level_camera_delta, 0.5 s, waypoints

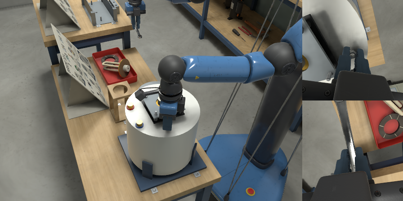R -71 761 1352, 0 100 0, -97 1 -25, 13. L 60 701 621, 0 100 0, -14 0 -99, 12. Base. Camera 1691, 1 69 72, 100 -1 0

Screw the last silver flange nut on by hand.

R500501500500499500487 L466464536500500500488 B500500501
